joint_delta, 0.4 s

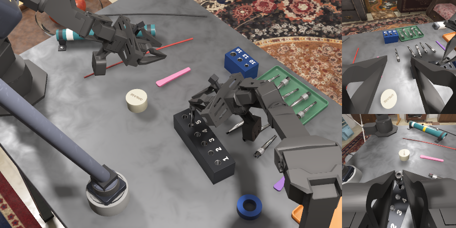R joints 48 6 113 67 46 87, 264 -46 158, -17 80 -58, 98 17 -6, 13. L joints 69 -8 119 127 -34 75, 301 103 200, 65 -45 -61, -52 -85 6, 42. Camera -340 -557 1109, 44 44 -78, 67 -74 -3

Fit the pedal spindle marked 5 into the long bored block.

R506498503489487491496 L500500500500500500499
